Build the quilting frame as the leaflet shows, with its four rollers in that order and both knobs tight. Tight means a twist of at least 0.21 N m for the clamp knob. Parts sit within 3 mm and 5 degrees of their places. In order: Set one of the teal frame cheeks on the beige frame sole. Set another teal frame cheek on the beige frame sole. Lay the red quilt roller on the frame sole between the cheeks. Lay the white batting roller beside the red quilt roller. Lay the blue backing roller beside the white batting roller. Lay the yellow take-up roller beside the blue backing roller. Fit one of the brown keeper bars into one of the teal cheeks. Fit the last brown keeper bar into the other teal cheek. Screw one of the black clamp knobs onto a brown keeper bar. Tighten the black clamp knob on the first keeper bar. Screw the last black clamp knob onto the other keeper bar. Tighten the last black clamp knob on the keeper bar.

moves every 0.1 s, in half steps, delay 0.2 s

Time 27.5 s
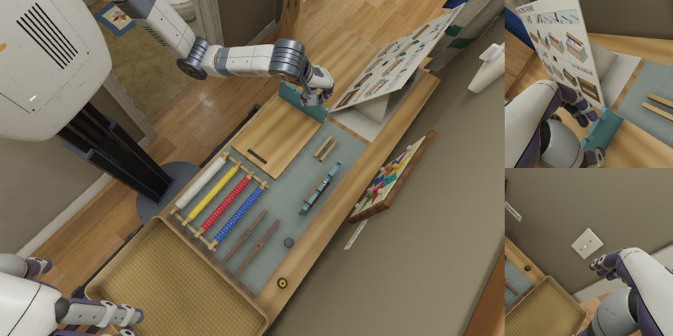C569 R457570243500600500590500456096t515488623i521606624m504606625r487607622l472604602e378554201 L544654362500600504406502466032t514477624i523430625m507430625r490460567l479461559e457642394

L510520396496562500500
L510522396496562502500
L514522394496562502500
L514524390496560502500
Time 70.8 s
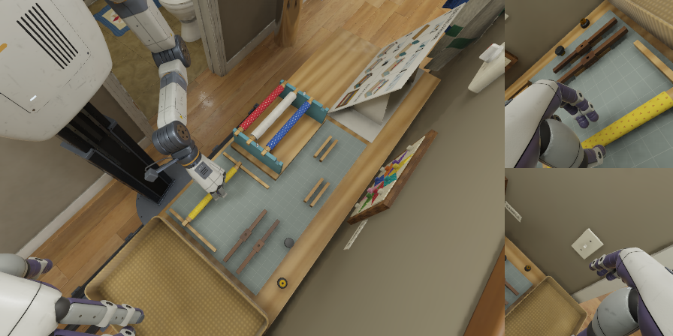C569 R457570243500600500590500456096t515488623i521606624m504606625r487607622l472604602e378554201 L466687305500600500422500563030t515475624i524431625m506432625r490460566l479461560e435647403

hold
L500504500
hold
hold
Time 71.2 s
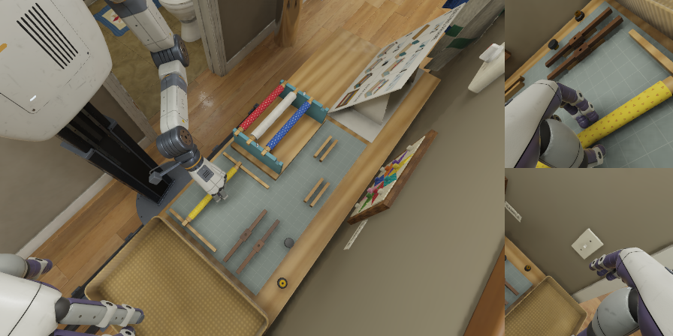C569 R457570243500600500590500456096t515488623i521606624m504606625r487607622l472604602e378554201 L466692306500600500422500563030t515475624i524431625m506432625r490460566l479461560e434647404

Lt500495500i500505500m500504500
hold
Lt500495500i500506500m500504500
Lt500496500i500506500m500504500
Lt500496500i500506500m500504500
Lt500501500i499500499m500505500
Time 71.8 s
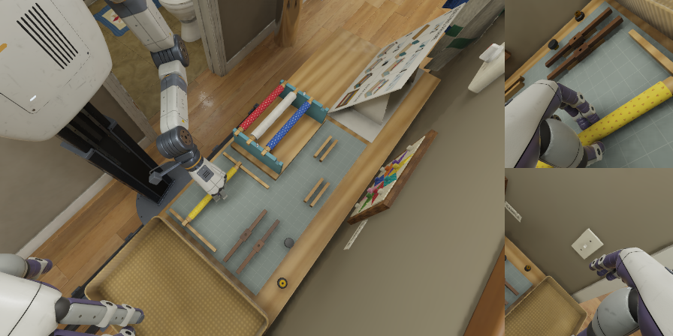C569 R457570243500600500590500456096t515488623i521606624m504606625r487607622l472604602e378554201 L466692306500600500422500563021t515471624i524436626m506435625r490460566l479461560e434647404

Lt500496499i499503499m500501500l500500499
Lt501489497i499505498m500502498r500500498l501499498
Lt501483495i499508498m499504497r500500497l501500497
Lr500500497l501499497
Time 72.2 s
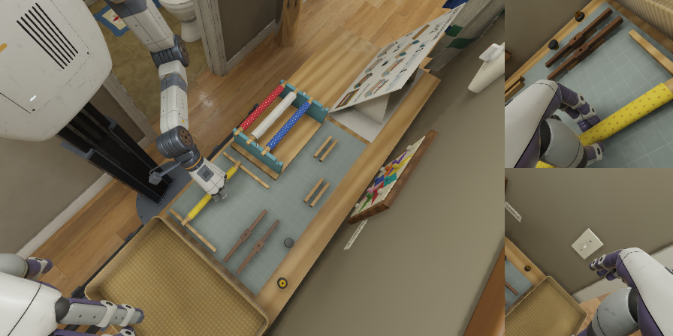C569 R457570243500600500590500456096t515488623i521606624m504606625r487607622l472604602e378554201 L466692306500600500422500563018t515471625i524438626m507438625r490460565l479461559e434647404

L500486500i499508498m500506498r500500497
L500462500m500506498r500500497l501500498
L506430502t502486496r500500497l500500498e518496498
L512402506e528496496
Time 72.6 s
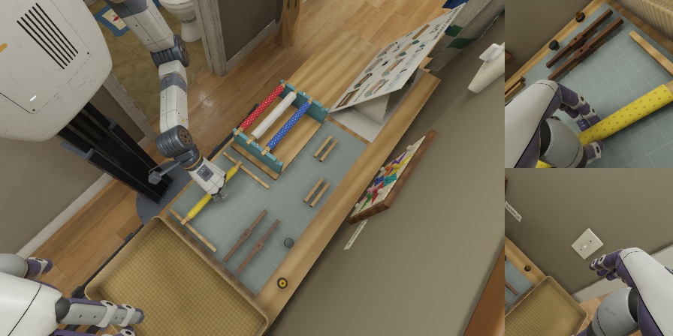C569 R457570243500600500590500456096t515488623i521606624m504606625r487607622l472604602e378554201 L466691306500600500422500563017t515469624i524439626m506437625r490460562l479460556e434647404

L530390518r500499497l500500498e540494497
L552390531
L579414547r500499498l500499498
L599446561
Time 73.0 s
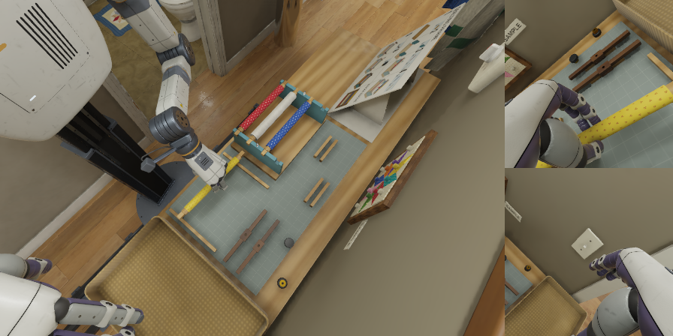C569 R457570243500600500590500456096t515488623i521606624m504606625r487607622l472604602e378554201 L472669309501600500422501563017t515469624i524439626m506438625r491459558l479460553e441645403

L611480570r499499499
L615498572
L617510572r499499499l500499499
L617514572
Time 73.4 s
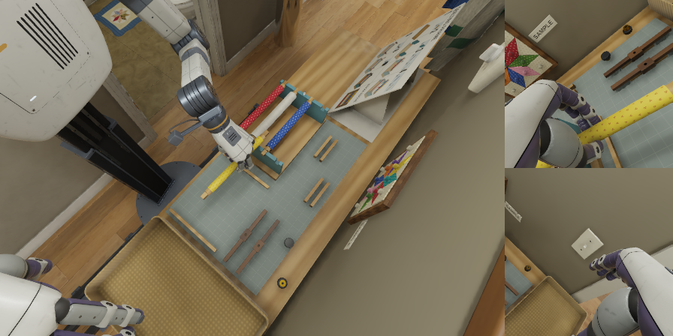C569 R457570243500600500590500456096t515488623i521606624m504606625r487607622l472604602e378554201 L493662322500600500422500563017t515469624i524439626m506438625r490458557l478459552e452639413

L617514572
L617512572
L613512570
L607512566
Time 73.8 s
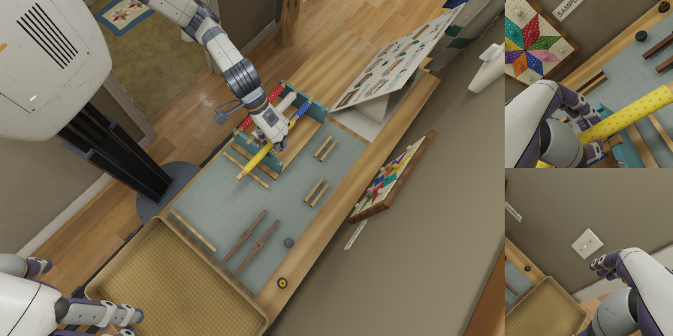C569 R457570243500600500590500456096t515488623i521606624m504606625r487607622l472604602e378554201 L514664335500600500423500563017t515469624i524439626m506438625r490458556l478458551e458633422

L589514555
L565512539
L536510523
L516504510
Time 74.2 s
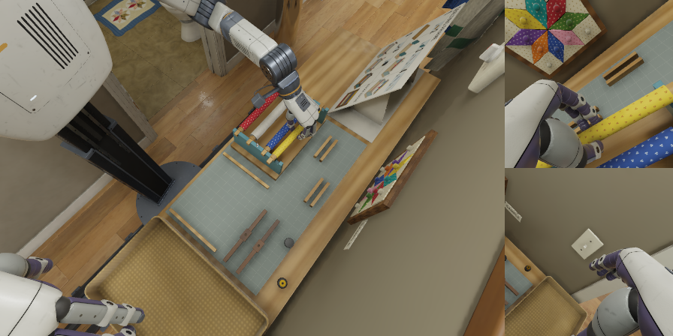C569 R457570244500600500590500456096t515488623i521606624m504606625r487607622l472604602e378554201 L535668348500600500422500563017t515469624i524439626m506438625r490458556l478458551e465626428

hold
hold
hold
hold
hold
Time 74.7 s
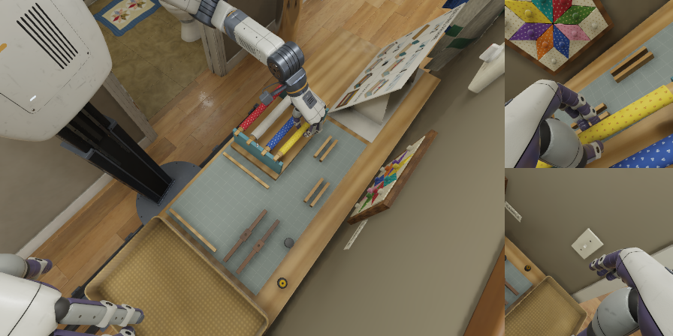C569 R457570243500600500590500456096t515488623i521606624m504606625r487607622l472604602e378554201 L537668349500600500422500563017t515469624i524439626m506438625r490458556l478458551e466625428

L500504498498496502500
L500506496498492502500
L500508498
L500506500500496500500
L500508500
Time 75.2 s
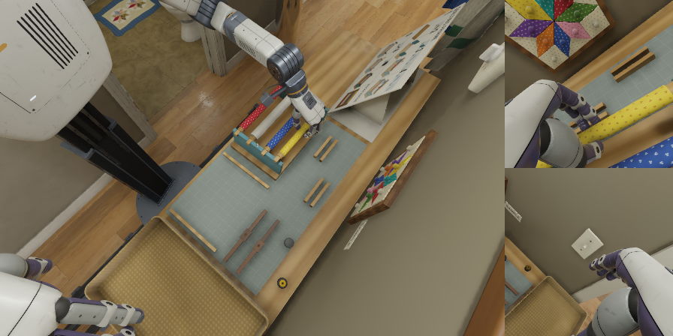C569 R457570243500600500590500456096t515488623i521606624m504606625r487607622l472604602e378554201 L537669348499600499420500560017t515469624i524439626m506438625r490458556l478458551e465626427

L500508500t503486496i498508497r500499499
L500508500
L500506500
L498504500
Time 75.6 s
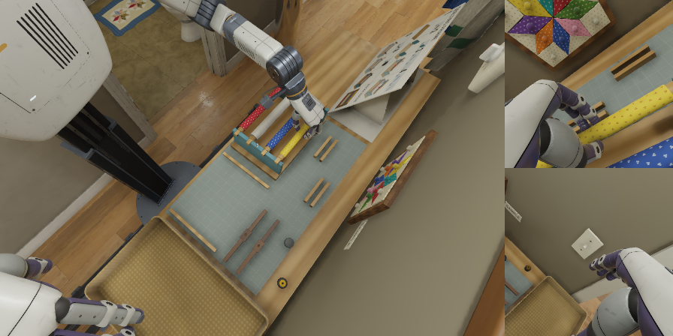C569 R457570243500600500590500456096t515488623i521606624m504606625r487607622l472604602e378554201 L537671349499600499420500560017t515470624i524439626m506438625r490458556l478458551e465627426

L498504500
L502504500
L504502498
L502502498
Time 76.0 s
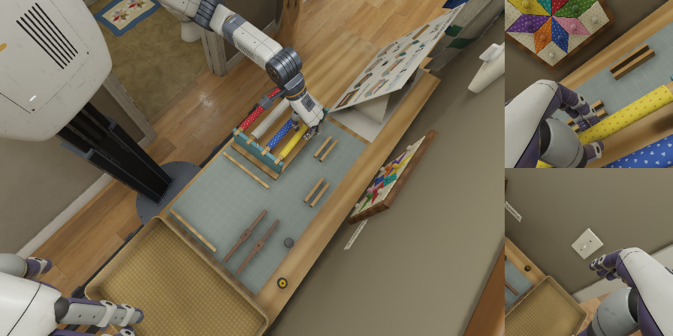C569 R457570243500600500590500456096t515488623i521606624m504606625r487607622l472604602e378554201 L537671349499600499420500560017t515470624i524439625m506438625r490457556l478458551e464627426

L498504500
L498506502
L500508500
L500510500
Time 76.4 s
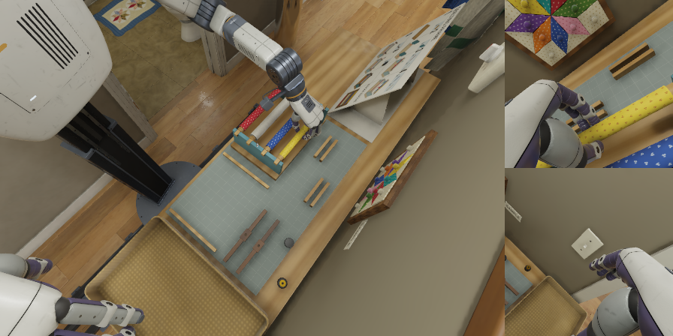C569 R457570243500600500590500456096t515488623i521606624m504606625r487607622l472604602e378554201 L537672348500600499420500560017t515469624i524439625m506438625r490457556l478458551e464627426

L500510500
hold
hold
hold
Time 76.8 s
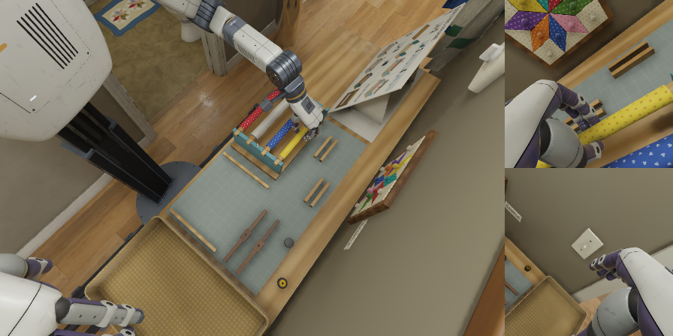C569 R457570243500600500590500456096t515488623i521606624m504606625r487607622l472604602e378554201 L537674348500600499420500560017t515470624i524439625m506438625r490457556l478458551e464627426

Lt502489497i499506498m500504498
Lt501496499i500502499m500502499
Lt500501500i500499500m500499500
Lt500503500i500497500m500497500
Lt500504500i500496500m500496500
hold
L500500500i500497500r500501502l500501501
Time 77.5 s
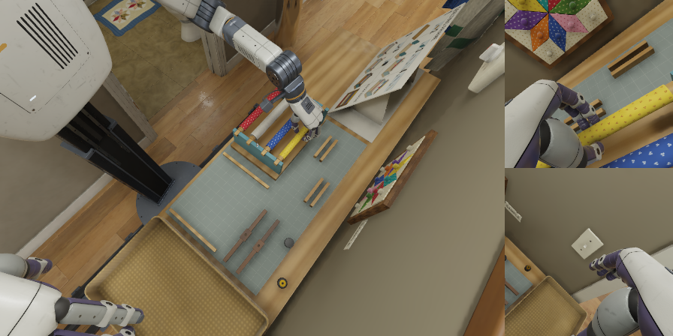C569 R457570243500600500590500456096t515488623i521606624m504606625r487607622l472604602e378554201 L537674349499600499420500560023t515473624i524436625m506435625r490457556l478458551e464627426

Li500498500r500502506l500500503
L500496500m500499500r500500505l500501503
L496478494r500501503l501502506
L492460484r500500502
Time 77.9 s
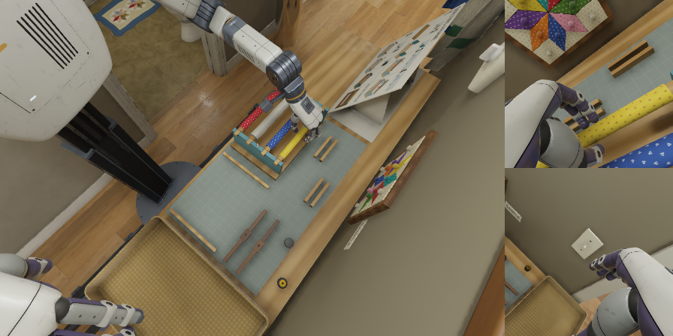C569 R457570243500600500590500456096t515488623i521606624m504606625r487607622l472604602e378554201 L537674349499600499420500560027t515474624i524433625m506433625r490459560l478459554e464627426

L475458454500502500500r500500502
L457470423r500500502l500500502
L440488397r500500502
L436500389r500500502
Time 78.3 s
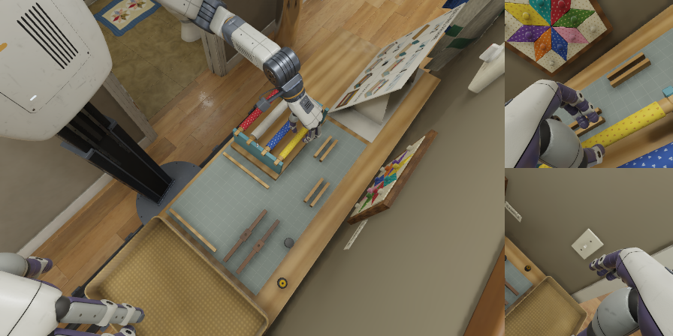C569 R457570244500600500590500456096t515488623i521606624m504606625r487607622l472604602e378554201 L534667343500600499420500560027t515474624i524433625m506432625r490459563l479461558e465627425

L434508387500502500500r500500502
L436512389
L436512389500502500500r500501501e491526414
L434514389l501500500e489522412
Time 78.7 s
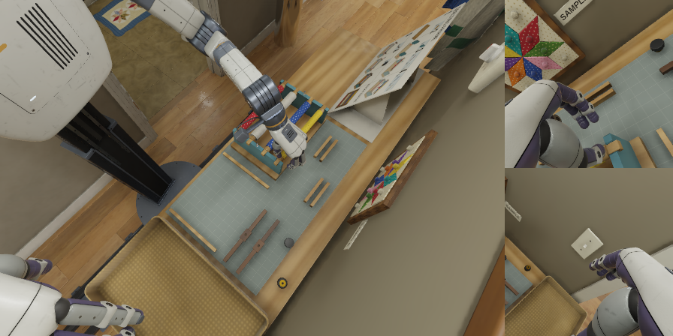C569 R457570243500600500590500456096t515488623i521606624m504606625r487607622l472604602e378554201 L521667320500600499421500561027t515474624i524433625m506432625r490459565l478461559e464635410

L434514387500502500500
L434516387500502500500e485512408
L436518389e501500416
L438526393500502498500e499496420
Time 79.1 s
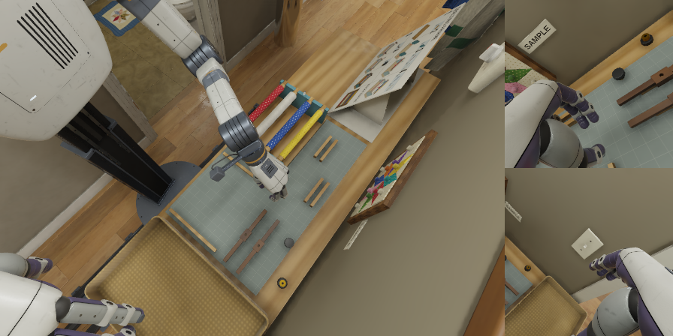C569 R457570243500600500590500456096t515488623i521606624m504606625r487607622l472604602e378553201 L506671295499600500421500562027t515474624i524433625m506432625r490460566l479461559e461640387

L445544405
L455556423500502500500
L471556452
L486548478
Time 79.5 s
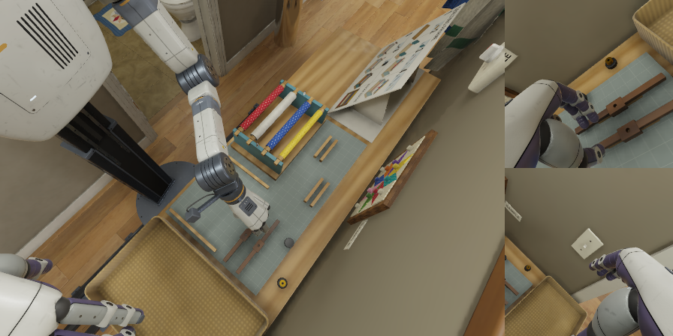C569 R457570243500600500590500456096t515488623i521606624m504606625r487607622l472604602e378553201 L496677277500600500422500563027t515474624i524433625m506432625r490460566l479461559e460640375

L496532496
hold
hold
hold
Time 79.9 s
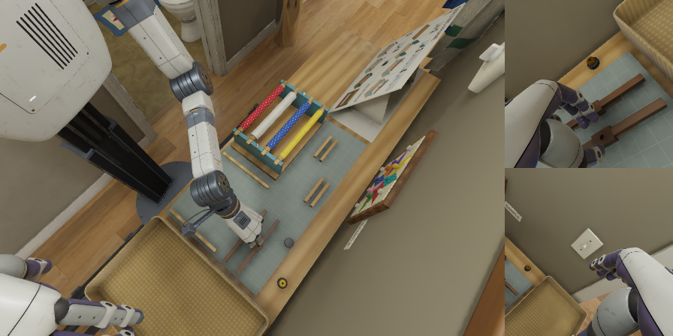C569 R457570243500600500590500456096t515488623i521606624m504606625r487607622l472604602e378554201 L493686272500600500422500563027t515474624i524433625m506432625r490460566l479461559e456640369

hold
L500516500
L502532500500502500500
L502538500
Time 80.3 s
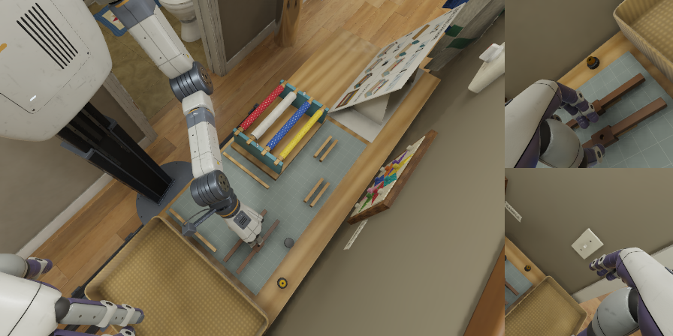C569 R457570243500600500590500456096t515488623i521606624m504606625r487607622l472604602e378554201 L493686272500600500422500563027t515474624i524433625m506432625r490460566l479461559e456641369

L500532500
L498520500
hold
Lm500499501
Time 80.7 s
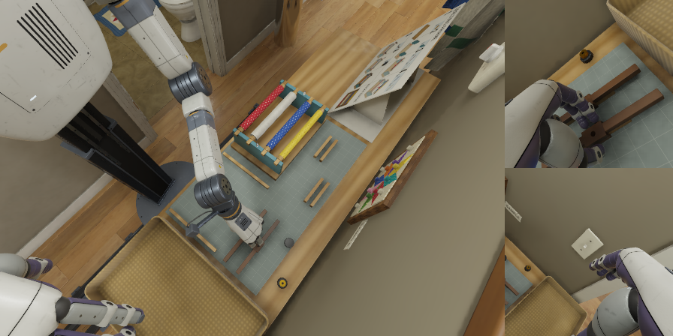C569 R457570243500600500590500456096t515488623i521606624m504606625r487607622l472604602e378554201 L493693272500600500423500564027t515474624i524433625m506433624r490460566l479461559e455641369

Lm500498501
hold
Lm500498501
hold
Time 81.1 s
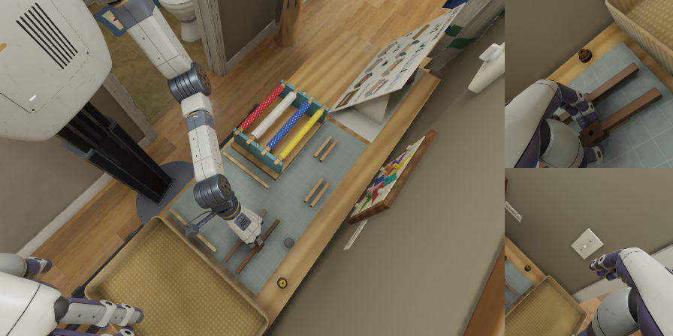C569 R457570243500600500590500456096t515488623i521606624m504606625r487607622l472604602e378554201 L493693272500600500423500564027t515474624i524433625m506433625r490460566l479461559e455641369

Lt500495500i500505500m500504500
Lm500505500
Lt500495500i500505500m500505500
Lt500496500i500505500m500505500
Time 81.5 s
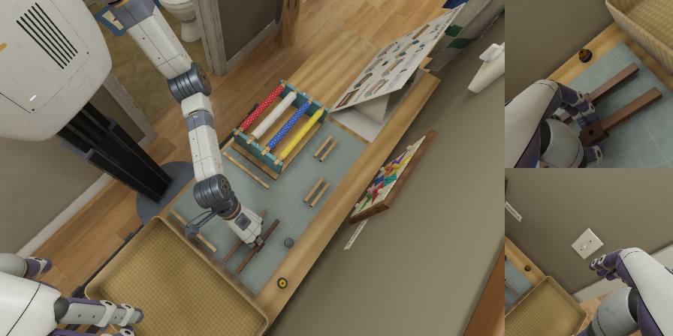C569 R457570243500600500590500456096t515488623i521606624m504606625r487607622l472604602e378554201 L493693272500600500423500564023t515472624i524435625m506435625r490460566l479461559e455641369

Lt500498499i499501499m500501499
L500500500t501492498i499503499m500503498r500500499l500500499
Lt501487496i499505498m500505497r500500497l500500497
Lt501486496i499507498m500506498
